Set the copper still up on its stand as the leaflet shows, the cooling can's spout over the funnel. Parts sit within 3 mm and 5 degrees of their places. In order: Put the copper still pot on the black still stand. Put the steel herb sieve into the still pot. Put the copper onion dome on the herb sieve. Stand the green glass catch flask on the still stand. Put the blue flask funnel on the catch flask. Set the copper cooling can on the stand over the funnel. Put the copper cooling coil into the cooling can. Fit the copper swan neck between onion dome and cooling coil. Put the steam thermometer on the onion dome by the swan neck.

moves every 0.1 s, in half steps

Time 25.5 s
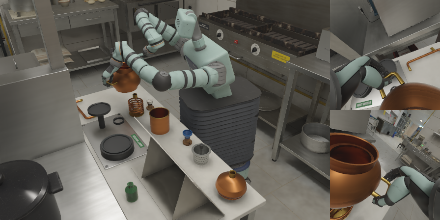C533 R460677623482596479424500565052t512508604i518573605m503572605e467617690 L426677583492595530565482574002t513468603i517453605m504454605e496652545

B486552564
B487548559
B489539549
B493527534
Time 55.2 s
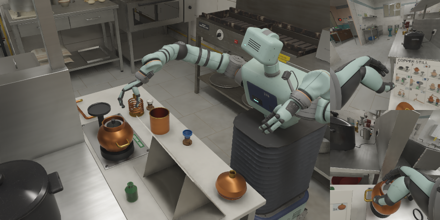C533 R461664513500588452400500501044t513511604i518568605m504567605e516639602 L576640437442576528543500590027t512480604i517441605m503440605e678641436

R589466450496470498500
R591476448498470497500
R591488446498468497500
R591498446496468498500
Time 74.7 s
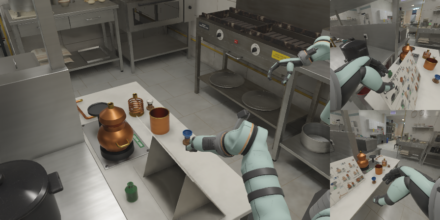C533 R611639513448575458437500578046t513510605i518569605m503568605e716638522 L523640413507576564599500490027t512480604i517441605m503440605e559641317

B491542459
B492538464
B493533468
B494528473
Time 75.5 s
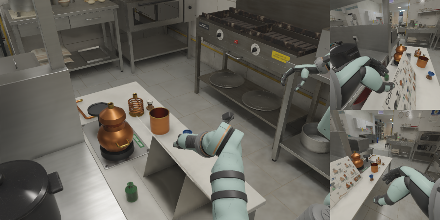C533 R618639500442575467450500587046t513510605i518569605m503568605e723638490 L516640415516576563597500474027t512480604i517441605m503440605e534641315

hold
hold
hold
hold
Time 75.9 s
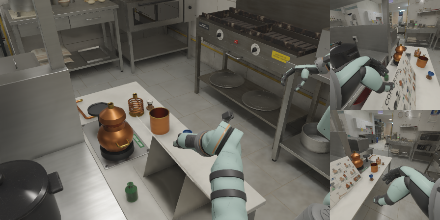C533 R618639500442574466450500587046t513510605i518569605m503568605e723638489 L516640416516576562597500474027t512480604i517441605m503440605e533641315

hold
hold
L500496500501500502500
L500490503502502506500
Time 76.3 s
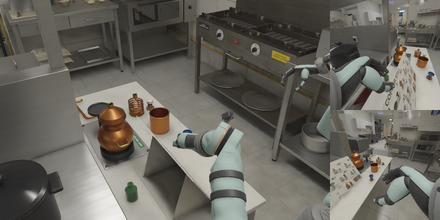C533 R618639500442575467450500587046t513510605i518569605m503568605e724638489 L516639416516576563597501474027t512480604i517441605m503440605e533641315

L497480510503508515500
L493470515506512525500
L492460520508514536500
L491448526512518548500
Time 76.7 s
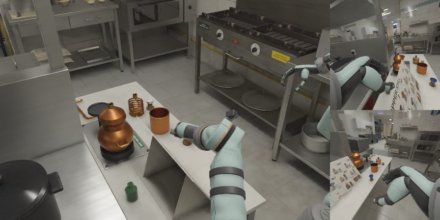C533 R618639500442575467450500587046t513510605i518569605m503568605e724638489 L514632420505576565591524466027t512480604i517441605m503440605e532640316

L491436529513522560500
L495426531511524571500
L500416532511526582500
L510406532512526597500
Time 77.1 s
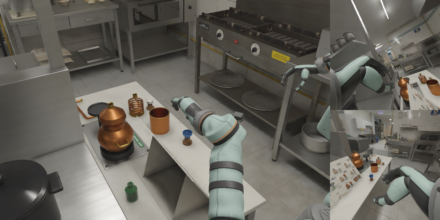C533 R618639500442575467450500587046t513510605i518569605m503568605e724638489 L512615427477565572555570455027t512480604i517441605m503440605e531639319

L523398530511524610500
L539396524512520621500
L554398518512516631500
L569406515511512641500
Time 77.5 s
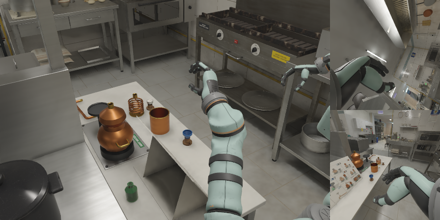C533 R618639500442575466450500587046t513510605i518569605m503568605e724638489 L518595433447528580481588457027t512480604i517441605m503440605e529638323

L583420510513506650500
L596438504516502655500
L603460501518498658500
L605484500522496660500e481506533
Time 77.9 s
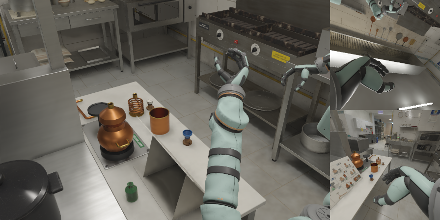C533 R618639500442575467450500587046t513510605i518569605m503568605e724638489 L541579434465449578408506462027t512480604i517441605m503440605e527638327

L598512500525496661500
L585538499527498660500
L564560501526498655500
L542574505524498649500
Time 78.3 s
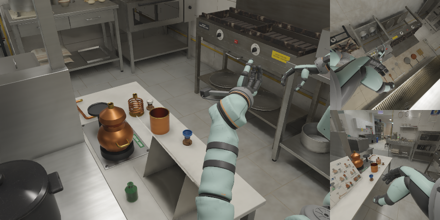C533 R618639500442575466450500587046t513510605i518569605m503568605e724638489 L560589434540436565457424452027t512480604i517441605m503440605e524639333

L518578505525500644500e485512528
L496578505523502638500e485514530
L475574506518502629500e487512526
L461566503514504617500e491508521
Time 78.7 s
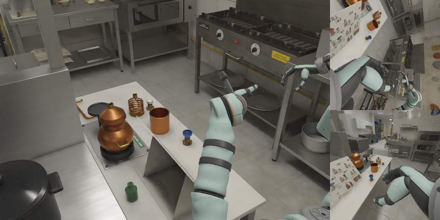C533 R618639500442574466450500587046t513510605i518569605m503568605e724638489 L559609436581493558538431439027t512480604i517441605m503440605e521641338

L454556501509506606500e491510521
L448546500505504597500e489514520
L446538499501504585500e492512516
L448530495497504573500e495506513
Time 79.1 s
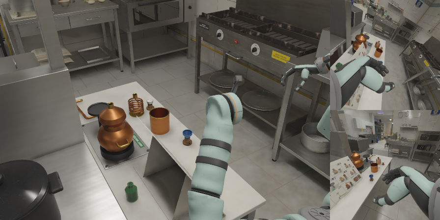C533 R618639500442574466450500587046t513510605i518569605m503568605e724638489 L547621436570546555570472435027t512480604i517441605m503440605e520643341

L451524493495502562500e493510515
L457516491494502551500e495508513
L464512491494502541500e496508508
L473508492495500531500e497504510
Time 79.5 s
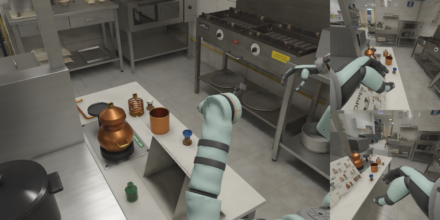C533 R618639500442574467450500587046t513510605i518569605m503568605e724638489 L536626434550570552575495434027t512480604i517441605m503440605e519645342

L482504495495500521500e497502507
L490502497498500511500e497504507
L498498497
hold
hold
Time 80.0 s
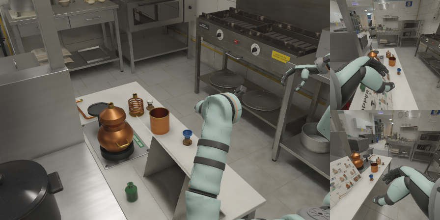C533 R618639500442574466450500587046t513510605i518569605m503568605e724638489 L534627434544574550575500434027t512480604i517441605m503440605e519645343

L483510500498494501500t500506500i500494500m500494500
L460526502498488501500t500512500i500488500m500488500
L442538501498484501500t500517500i500483500m500484500
L429544503497480502500t500516500i500485500m500485500
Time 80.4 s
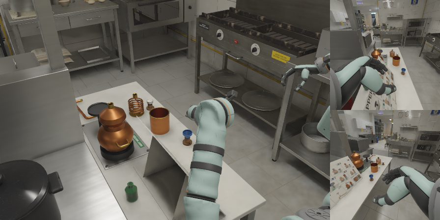C533 R618639500442574466450500587046t513510605i518569605m503568605e724638489 L526632435540575553580500440047t512490604i517430605m503430605e519647340

L420550505497476502500
L417556507497476502500
L414558507494474502500
L413556505494474502500
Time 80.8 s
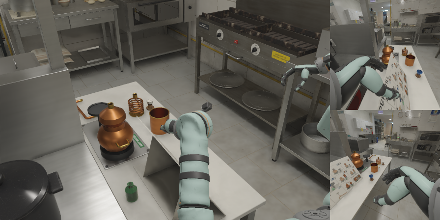C533 R618639500442574466450500587046t513510605i518569605m503568605e724638489 L507645436530577556589498455067t512501604i517421605m503421605e519650337

L413556508495474503500
L414560507498474504500
L420566505498476504500
L426572506497478502500
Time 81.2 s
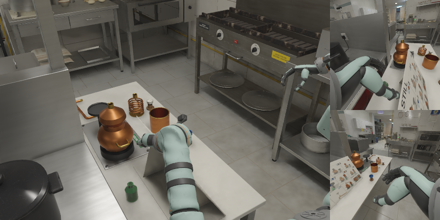C533 R618639500442574466450500587046t513510605i518569605m503568605e724638489 L490657438519579558596499471067t512501604i517421605m503421605e518654339

L436580506497480502500
L447590505497482502500
L453594503497484502500
L456596504498486501500
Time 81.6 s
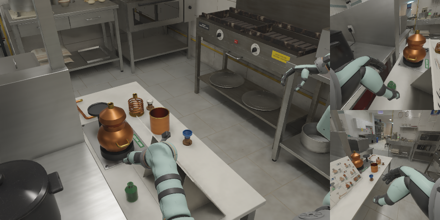C533 R618639500442575467450500587046t513510605i518569605m503568605e724638489 L474679440510581558599499485067t512501604i517421605m503421605e516662341

L458596503500488503500
L462594502500488503500
L465586503498488501500
L471574503498490501500
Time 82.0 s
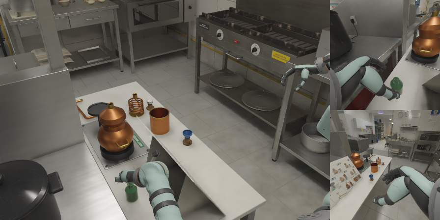C533 R618639500442575467450500587046t513510605i518569605m503568605e724638489 L466698440504582558600499493067t512501604i517421605m503421605e515671344

L478556503498492501500
L484540502
L492520499501496502500
L499504498501498502500
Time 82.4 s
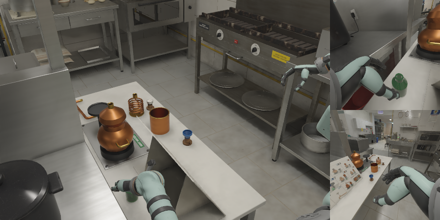C533 R618639500442575466450500587046t513510605i518569605m503568605e724638489 L461710441501582557600500498067t512501604i517421605m503421605e515676347

hold
L502496499
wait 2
L503510508e500520517
L503524515
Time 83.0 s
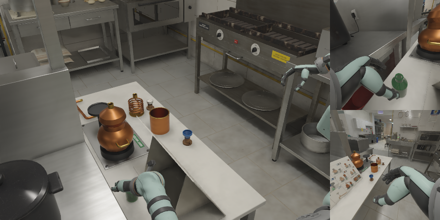C533 R618639500442575466450500587046t513510605i518569605m503568605e724638489 L461710441501582557600500498067t512501604i517421605m503421605e515678348

L502534520500498500500
L503536525
L502534523
L502528520
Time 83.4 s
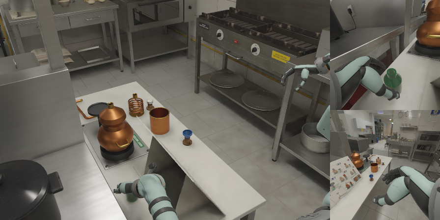C533 R618639500442575466450500587046t513510605i518569605m503568605e724638489 L461719447501582557600500499067t512501604i517421605m503421605e516683353

L503520515
L502514510
hold
hold
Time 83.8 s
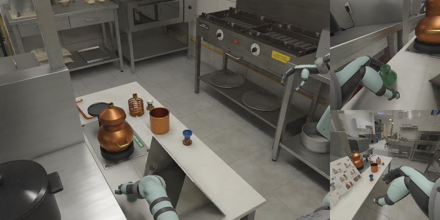C533 R618639500442575466450500587046t513510605i518569605m503568605e724638489 L461724450501582557600500499067t512501604i517421605m503421605e516686356

L502496499
hold
Lt500497500i500504500m500503500
Lt500494500i500506500m500506500
hold
Lt500494500i500506500m500505500
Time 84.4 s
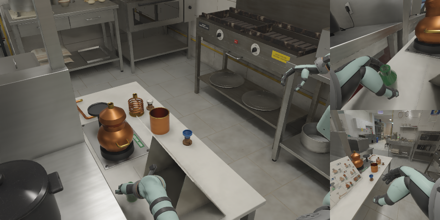C533 R618639500442575466450500587046t513510605i518569605m503568605e724638489 L461723450501582557600500499060t512497604i517425605m503424605e516686356

Lt500495500i500506500m500505500
Lt500495500i500506500m500505500
Lt500495500i500505500m500505500
Lt500495500i500505500m500505500
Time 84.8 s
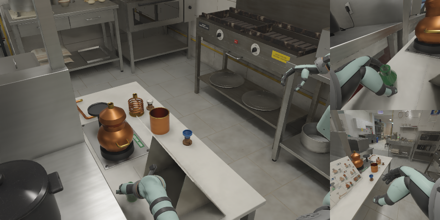C533 R618639500442575466450500587046t513510605i518569605m503568605e724638489 L461723450501582557600500499047t512491604i517432605m503431605e516686356

Lt500495500i500505500m500505500
Lt500498500i500501500m501500500
Lt501491500i500504500m500501500
Lt501484498i500508499m500503499
L502494499t501482497i500510498m500505499
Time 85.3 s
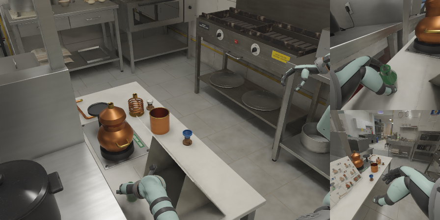C533 R618639500442575466450500587046t513510605i518569605m503568605e724638489 L461723450501582557600500499043t513489605i517434605m503432605e516686356

L502480499t501483497i500512498m500507499
L500464497t501483497
L500446497
L503432498
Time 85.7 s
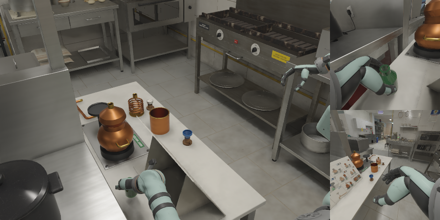C533 R618639500442575466450500587046t513510605i518569605m503568605e724638489 L461715450501582557600500499042t513488604i518434605m503433605e516682356

L503416498
L502404499
L502396499
L502392499
